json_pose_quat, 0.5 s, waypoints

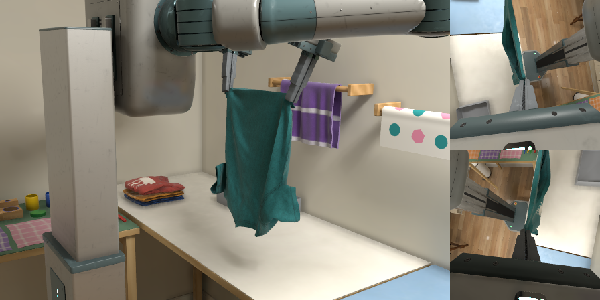R 388 -152 508, -26 25 -93, 96 4 -26, 3. L 390 143 509, -26 -25 -93, -97 4 26, 3. Base. Camera -460 -1117 631, 54 81 -20, 83 -55 1
{"right": {"position": [0.388, -0.152, 0.508], "rotation": [0.187, -0.694, -0.695, 0.004], "gripper": 0.003}, "left": {"position": [0.390, 0.143, 0.509], "rotation": [0.181, 0.694, -0.696, -0.003], "gripper": 0.003}, "base": [0.000, 0.000, 0.000]}

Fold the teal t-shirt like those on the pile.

{"right": {"position": [0.381, -0.152, 0.510], "gripper": 0.000}, "left": {"position": [0.383, 0.143, 0.511], "gripper": 0.001}, "base": [-0.072, 0.000, 0.000]}
